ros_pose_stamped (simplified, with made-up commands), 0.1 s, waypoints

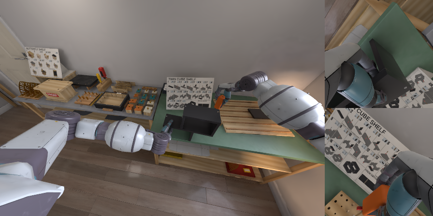R 782 -292 248, 2 0 -100, 94 34 2, 34, tips 5 28 151, 30 78 154, 8 87 155. L 605 34 123, 96 -27 0, 0 0 100, 10, tips 20 -38 154, 30 -67 154, 6 -68 154. Base. Camera 131 14 755, 70 12 -71, 17 -99 0
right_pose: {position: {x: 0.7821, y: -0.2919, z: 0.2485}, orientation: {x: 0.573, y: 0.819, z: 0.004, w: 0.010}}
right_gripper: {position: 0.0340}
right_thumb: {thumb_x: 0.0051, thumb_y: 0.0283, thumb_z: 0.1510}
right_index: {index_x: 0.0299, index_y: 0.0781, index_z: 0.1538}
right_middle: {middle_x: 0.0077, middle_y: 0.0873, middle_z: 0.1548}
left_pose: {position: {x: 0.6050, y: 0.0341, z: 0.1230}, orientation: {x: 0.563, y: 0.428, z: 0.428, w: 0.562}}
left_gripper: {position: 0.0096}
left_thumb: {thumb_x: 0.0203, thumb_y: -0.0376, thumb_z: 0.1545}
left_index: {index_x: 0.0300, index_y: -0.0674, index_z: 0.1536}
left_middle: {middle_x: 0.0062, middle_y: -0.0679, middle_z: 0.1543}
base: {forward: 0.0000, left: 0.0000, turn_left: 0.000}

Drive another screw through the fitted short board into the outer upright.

right_pose: {position: {x: 0.7813, y: -0.2917, z: 0.2354}, orientation: {x: 0.577, y: 0.817, z: 0.004, w: 0.011}}
right_gripper: {position: 0.0198}
right_thumb: {thumb_x: 0.0165, thumb_y: 0.0674, thumb_z: 0.1389}
right_index: {index_x: 0.0294, index_y: 0.0546, index_z: 0.1444}
right_middle: {middle_x: 0.0067, middle_y: 0.0712, middle_z: 0.1491}
left_pose: {position: {x: 0.6051, y: 0.0340, z: 0.1235}, orientation: {x: 0.565, y: 0.426, z: 0.428, w: 0.563}}
left_gripper: {position: 0.0000}
left_thumb: {thumb_x: 0.0226, thumb_y: -0.0556, thumb_z: 0.1495}
left_index: {index_x: 0.0294, index_y: -0.0577, index_z: 0.1499}
left_middle: {middle_x: 0.0066, middle_y: -0.0600, middle_z: 0.1505}
base: {forward: 0.0000, left: 0.0002, turn_left: 0.000}
